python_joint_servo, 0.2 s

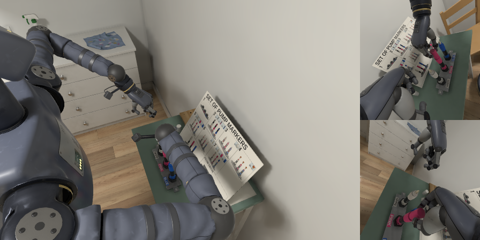R joints 70 13 -98 103 51 -49 29, 402 129 165, 0 0 -100, 34 94 0, 9, tips 15 29 124, 15 62 125, 7 45 63, -10 43 56, -22 42 51. L joints 49 90 -77 130 74 -32 -4, 373 291 202, 0 0 -100, -71 71 0, 28, tips 16 -17 107, 16 -77 107, 6 -43 74, -10 -40 66, -22 -39 59. Torso joints 823. Camera 243 -423 929, 26 63 -73, 91 -41 -3
right.servo_j([1.216, 0.231, -1.708, 1.791, 0.885, -0.856, 0.511])
right.gripper.move(0.009)
right.move_thumb(0.015, 0.029, 0.124)
right.move_index(0.015, 0.062, 0.125)
right.move_middle(0.007, 0.045, 0.063)
right.move_ring(-0.010, 0.043, 0.056)
right.move_little(-0.022, 0.042, 0.051)
left.servo_j([0.851, 1.579, -1.336, 2.261, 1.295, -0.554, -0.075])
left.gripper.move(0.028)
left.move_thumb(0.016, -0.017, 0.107)
left.move_index(0.016, -0.077, 0.107)
left.move_middle(0.006, -0.043, 0.074)
left.move_ring(-0.010, -0.040, 0.066)
left.move_little(-0.022, -0.039, 0.059)
torso.move(0.823)

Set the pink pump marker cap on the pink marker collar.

right.servo_j([1.210, 0.231, -1.710, 1.786, 0.879, -0.851, 0.509])
right.gripper.move(0.000)
right.move_thumb(0.016, 0.043, 0.119)
right.move_index(0.017, 0.049, 0.120)
left.move_little(-0.021, -0.039, 0.059)
